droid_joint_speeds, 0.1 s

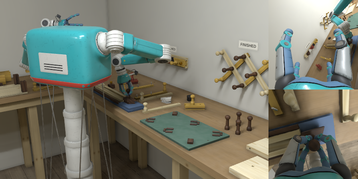R joints 62 43 -86 129 -120 97 99, 289 -192 922, 7 -25 -97, -100 -4 -7, 9, tips 0 -13 122, 13 0 122, 0 10 122, -12 0 121. L joints 23 45 21 131 -70 67 -106, 364 221 1316, 33 -94 -7, -94 -33 1, 126, tips 0 73 123, 73 0 123, 0 -73 123, -73 0 123. Torso joints 552. Base. Camera -1353 -1187 1519, 83 48 -29, 49 -87 -3

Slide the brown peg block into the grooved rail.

[0.14, -0.48, 0.09, -0.53, 0.16, 0.10, -0.07, 1.00, 0.000, 0.011, -0.006, -0.015, -0.005, -0.009, 0.005, -0.015, -0.011, 0.016, 0.000, -0.006, 0.00, 0.00, 0.00, 0.01, 0.00, 0.00, 0.01, 0.00, 0.000, 0.000, 0.000, 0.000, 0.000, 0.000, 0.000, 0.000, 0.000, 0.000, 0.000, 0.000, 0.000, 0.000, 0.000, 0.00]
